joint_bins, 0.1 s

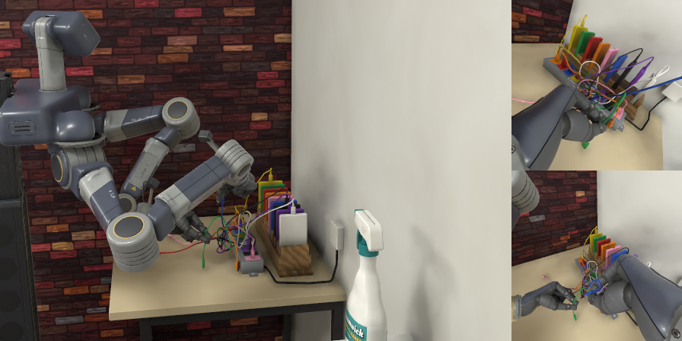R joints 66 72 -70 100 115 -72 1, 427 -143 231, -33 54 -78, 77 63 11, 0, tips 15 37 124, 16 54 126, 6 46 63, -10 42 56, -22 42 51. L joints -23 93 -138 112 33 -102 -136, 395 -62 89, 63 -61 -48, -68 -73 3, 0, tips 15 -37 125, 23 -47 125, 6 -50 126, -10 -40 65, -22 -39 59. Torso joints 534. Base. Camera 104 -1763 739, 24 94 -26, 97 -25 -1

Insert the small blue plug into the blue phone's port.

128 128 128 128 128 128 128 0 128 128 128 128 128 128 128 128 128 128 128 128 128 128 128 128 129 135 130 137 126 125 0 128 127 127 128 128 128 128 129 128 128 128 128 128 128 128 128 128 128 128
